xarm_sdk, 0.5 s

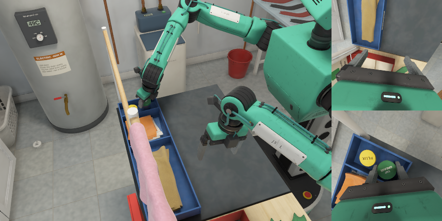R 699 -234 60, 19 -28 -94, -82 -58 1, 51. L 564 250 235, 18 0 -98, -98 0 -18, 108. Base. Camera 828 675 923, -17 -68 -71, -96 29 -5
right.set_servo_cartesian([699.4, -233.7, 60.1, 179.5, -19.6, -54.5])
right.set_gripper_position(394)
left.set_servo_cartesian([564.4, 249.8, 235.0, -169.7, -0.2, -90.0])
left.set_gripper_position(838)
base.move(0.0, 0.0, 0.0)

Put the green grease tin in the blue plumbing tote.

right.set_servo_cartesian([699.8, -233.8, 37.9, 179.6, -19.7, -54.6])
right.set_gripper_position(370)
left.set_servo_cartesian([564.3, 249.9, 235.0, -169.7, -0.3, -90.0])
base.move(0.0, -0.1, 0.0)
